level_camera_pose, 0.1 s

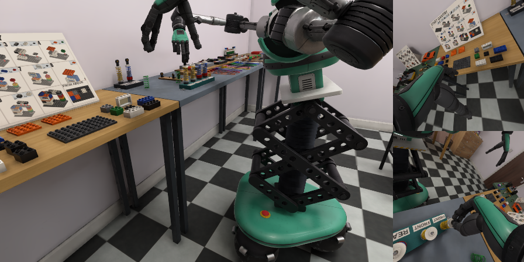R -58 107 1068, 0 100 1, 14 1 -99, 2, tips 15 37 124, 24 53 125, 6 55 125, -10 40 63, -21 39 57. L -56 22 562, 2 100 1, 99 -1 -11, 96, tips 15 12 123, 21 -106 124, 4 -106 125, -13 -107 122, -28 -104 102. Base. Camera 1042, -1 41 91, 100 3 0
R485527517500600501514501401002t500500500i500500500m500500500r500500500l500500500 L486505390502600501599499489096t500500500i500500500m500500500r500500500l500500500 B500500500

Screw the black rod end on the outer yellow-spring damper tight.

R486527517501600501464501407000t502514495i498493497m500492496r500500498l500500498 L486505391501600500599499489096
